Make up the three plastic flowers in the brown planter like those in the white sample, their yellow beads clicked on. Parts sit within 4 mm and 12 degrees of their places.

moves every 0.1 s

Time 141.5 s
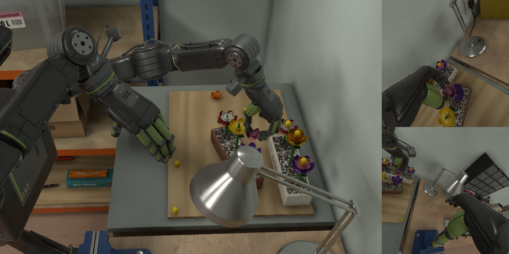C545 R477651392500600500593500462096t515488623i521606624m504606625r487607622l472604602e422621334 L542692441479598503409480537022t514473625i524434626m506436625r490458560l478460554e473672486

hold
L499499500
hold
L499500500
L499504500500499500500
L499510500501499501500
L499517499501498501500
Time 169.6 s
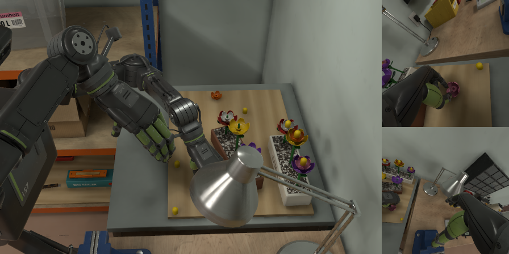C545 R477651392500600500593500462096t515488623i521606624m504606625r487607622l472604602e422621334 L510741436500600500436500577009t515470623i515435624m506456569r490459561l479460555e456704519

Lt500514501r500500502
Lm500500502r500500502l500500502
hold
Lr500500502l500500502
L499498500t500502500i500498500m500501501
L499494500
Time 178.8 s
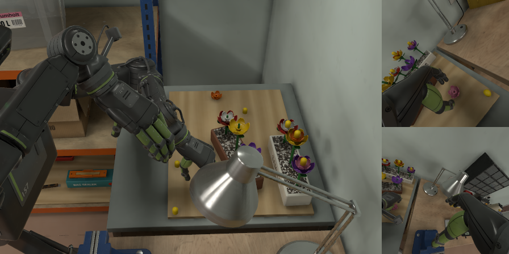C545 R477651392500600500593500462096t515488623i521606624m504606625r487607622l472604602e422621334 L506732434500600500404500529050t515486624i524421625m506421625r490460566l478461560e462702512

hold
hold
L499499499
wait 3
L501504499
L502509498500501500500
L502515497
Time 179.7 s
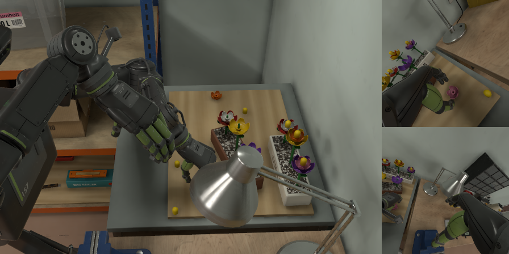C545 R477651392500600500593500462096t515488623i521606624m504606625r487607622l472604602e422621334 L507735433500600500405500530050t515486624i524421625m506421625r490460566l478461560e462703512

L502517498
L501514499
L500508499
L498503499
hold
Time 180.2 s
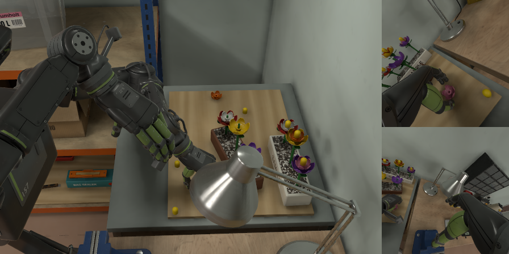C545 R477651392500600500593500462096t515488623i521606624m504606625r487607622l472604602e422621334 L508740433500600500405500530050t515486624i524421625m506421625r490460566l478461560e461706511

L499499500
Lt500493500i500506500m500506500
Lt500487500i500512500m500512500
Lt500488500i500512500m500512500
Lt500490500i500512500m500512500
Lt500491500i500512500m500512500
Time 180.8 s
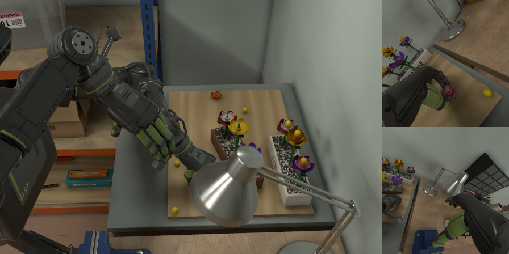C545 R477651392500600500593500462096t515488623i521606624m504606625r487607622l472604602e422621334 L508740433500600500405500530025t515474624i524434626m506434625r490460566l478461560e461706512

Lt500500499i500500499m500500499
Lt501496498i499500498m500499498r500500499l501500499
Li499500499r500500497l501500497
hold
Lr500500497l500500497
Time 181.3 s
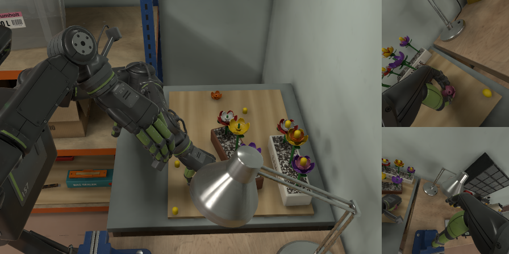C545 R477651392500600500593500462096t515488623i521606624m504606625r487607622l472604602e422621334 L508741433500600500405500530024t515473624i524434625m506435624r490460563l479461557e461706512

hold
Lm500501500r500499498l500499498
hold
L499498499
L499495499r500499498l500500499
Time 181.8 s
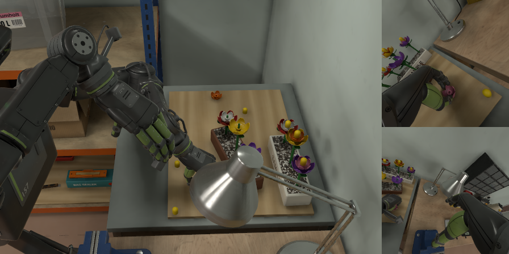C545 R477651392500600500593500462096t515488623i521606624m504606625r487607622l472604602e422621334 L508740433500600500405500530024t515473624i524434626m506435624r490459561l478460555e461706511

L499491500
L499485500e503491500
L500478500500501500500e504487500
L504467501500502500500e505483500
L508458502499502500500
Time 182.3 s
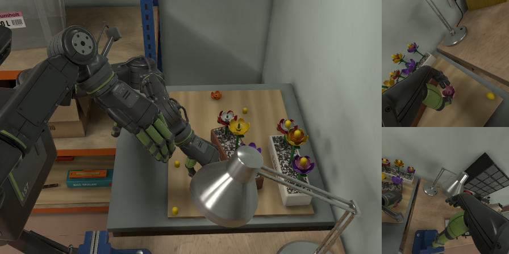C545 R477651392500600500593500462096t515488623i521606624m504606625r487607622l472604602e422621334 L509731433500600500405500531024t515473624i524434626m506435624r490459559l478460554e462701511

L514455504499503500500
L520455505500504500500
L525457506500505500500
L528459507500506500500
L529462508499506500500
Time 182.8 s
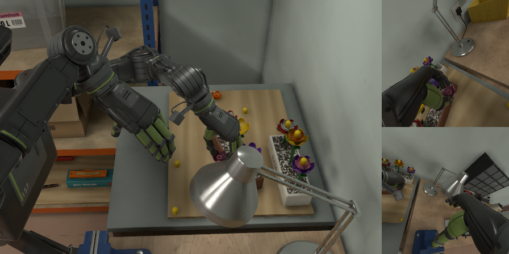C545 R477651392500600500593500462096t515488623i521606624m504606625r487607622l472604602e422621334 L522706436499600499408500540024t515473624i524434626m506435624r490459559l478460554e466690508

L531462508499505499500
L531464508500505499500
L531467508500505499500
L527475507
L522483506500502500500
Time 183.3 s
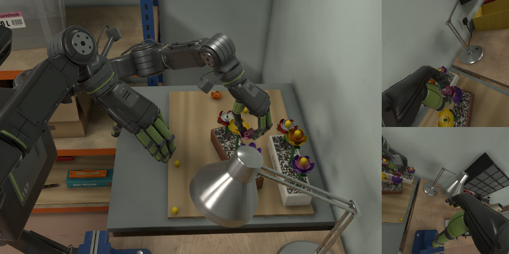C545 R477651392500600500593500462096t515488623i521606624m504606625r487607622l472604602e422621334 L538689441500600498412501547024t515473624i524434626m506435624r490459559l478460554e470680500

L512495503
L504504501
L500505500500500499500
hold
L498499500
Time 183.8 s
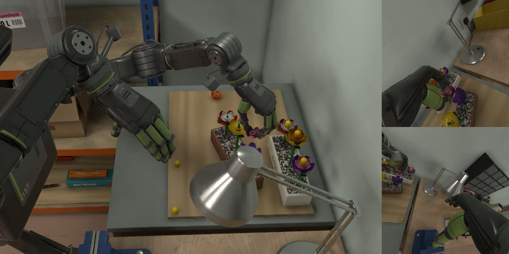C545 R477651392500600500593500462096t515488623i521606624m504606625r487607622l472604602e422621334 L541690441500600497413501548024t515473624i524434626m506435624r490459559l478460554e471679498

hold
hold
L499499499
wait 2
L499505499
L499512499
L500519499501499499500e497509507
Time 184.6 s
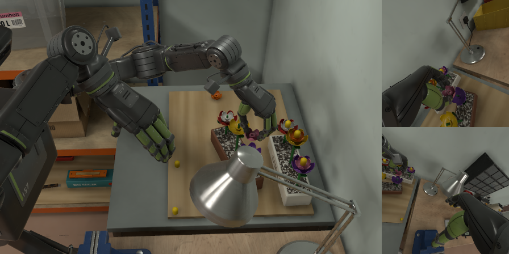C545 R477651392500600500593500462096t515488623i521606624m504606625r487607622l472604602e422621334 L541693441500600497412501548024t515473624i524434626m506435624r490459559l478460554e471681498

L500523499
L499520499
L499514500
L498505500
L498501499
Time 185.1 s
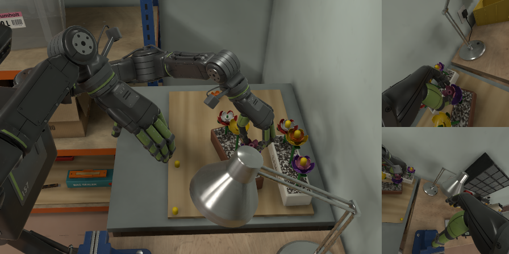C545 R477651392500600500593500462096t515488623i521606624m504606625r487607622l472604602e422621333 L541702441501600498412501547024t515473624i524434626m506435624r490459559l478460554e470685501

hold
hold
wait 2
L499500500499501499500
L499501500
L499502500
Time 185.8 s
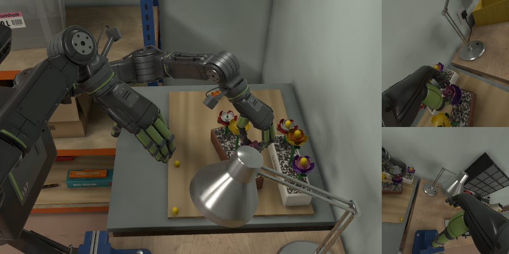C545 R477651392500600500593500462096t515488623i521606624m504606625r487607622l472604602e422621333 L541703441501600497412502548024t515473624i524434626m506435624r490459559l478460554e469686501

L498502499
L498502499
L499501500
L499502500
L499503499
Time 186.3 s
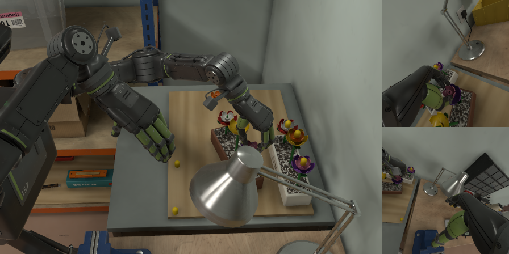C545 R477651392500600500593500462096t515488623i521606624m504606625r487607622l472604602e422621333 L541704441501600497412503548024t515473624i524434626m506435624r490459559l478460554e469687502

L499503499
L499502499
L499502500
L499502500
hold
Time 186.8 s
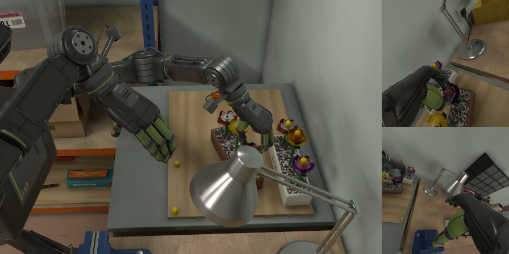C545 R477651392500600500593500462096t515488623i521606624m504606625r487607622l472604602e422621333 L541706441501600497412502548024t515474624i524434625m506435624r490459559l478460554e469688502

hold
hold
Li499501499m500499500
Lt501500500i499499499m500497500r500500502l501500502
Lt500503501i500496500m500495501r500503504l501501504
Lt500504501i500495501m500495501r500501506l500501503
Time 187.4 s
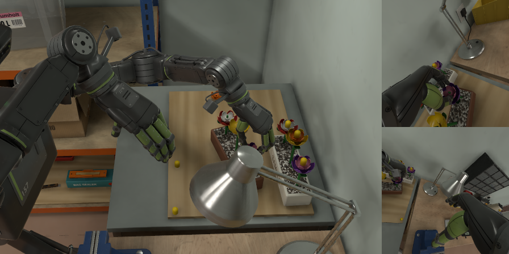C545 R477651392500600500593500462096t515488623i521606624m504606625r487607622l472604602e422621333 L541706441501600497412502548029t515475624i524431625m506431625r490460562l479461557e469688502

Lm500496501
Lm500498500r500499503l500500502
hold
hold
L498496499
L498491499
